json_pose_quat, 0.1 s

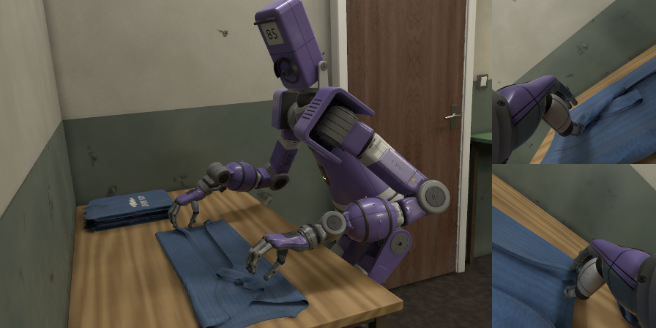R 515 -178 835, 26 5 -97, 95 16 26, 38, tips 15 21 125, 21 73 126, 4 73 126, -13 74 121. L 337 315 858, 62 11 -77, -76 -13 -63, 40, tips 15 -19 125, 21 -74 125, 4 -74 126, -13 -75 122. Base. Camera 520 1320 1361, -16 -96 -21, -98 18 -7
{"right": {"position": [0.515, -0.178, 0.835], "rotation": [0.084, 0.639, 0.758, 0.102], "gripper": 0.038, "thumb": [0.015, 0.021, 0.125], "index": [0.021, 0.073, 0.126], "middle": [0.004, 0.073, 0.126], "ring": [-0.013, 0.074, 0.121]}, "left": {"position": [0.337, 0.315, 0.858], "rotation": [0.258, -0.722, 0.605, -0.215], "gripper": 0.040, "thumb": [0.015, -0.019, 0.125], "index": [0.021, -0.074, 0.125], "middle": [0.004, -0.074, 0.126], "ring": [-0.013, -0.075, 0.122]}, "base": [0.000, 0.000, 0.000]}

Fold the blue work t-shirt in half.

{"right": {"position": [0.510, -0.178, 0.835], "rotation": [0.074, 0.640, 0.760, 0.090], "gripper": 0.042, "thumb": [0.015, 0.020, 0.125], "index": [0.021, 0.074, 0.126], "middle": [0.004, 0.074, 0.126], "ring": [-0.013, 0.075, 0.121]}, "left": {"position": [0.336, 0.315, 0.860], "rotation": [0.264, -0.720, 0.603, -0.222], "gripper": 0.045, "thumb": [0.015, -0.017, 0.125], "index": [0.021, -0.075, 0.125], "middle": [0.004, -0.075, 0.126], "ring": [-0.013, -0.076, 0.122]}}
